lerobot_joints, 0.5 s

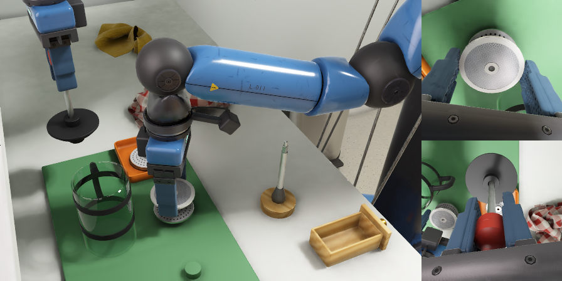R joints -16 62 43 0 -104 -168, 707 -31 221, 0 0 -100, 7 -100 0, 27. L joints -12 28 77 0 -105 -18, 588 111 61, 0 0 -100, 50 86 0, 70. Torso joints 638. Base. Camera 746 623 579, -31 -72 -62, -92 39 1
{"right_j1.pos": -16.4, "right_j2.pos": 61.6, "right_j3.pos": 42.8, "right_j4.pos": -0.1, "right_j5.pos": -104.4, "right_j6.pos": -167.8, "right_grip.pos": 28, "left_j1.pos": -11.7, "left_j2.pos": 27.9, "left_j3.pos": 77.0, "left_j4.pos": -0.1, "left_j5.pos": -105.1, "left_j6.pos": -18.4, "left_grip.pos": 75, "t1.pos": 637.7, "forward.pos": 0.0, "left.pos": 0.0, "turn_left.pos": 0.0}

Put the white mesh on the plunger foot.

{"right_j1.pos": -16.4, "right_j2.pos": 61.6, "right_j3.pos": 42.9, "right_j4.pos": -0.1, "right_j5.pos": -104.5, "right_j6.pos": -167.8, "right_grip.pos": 19, "left_j1.pos": -11.7, "left_j2.pos": 27.5, "left_j3.pos": 76.9, "left_j4.pos": -0.1, "left_j5.pos": -104.4, "left_j6.pos": -18.5, "left_grip.pos": 69, "t1.pos": 637.7, "forward.pos": 0.1, "left.pos": 0.0, "turn_left.pos": 0.0}
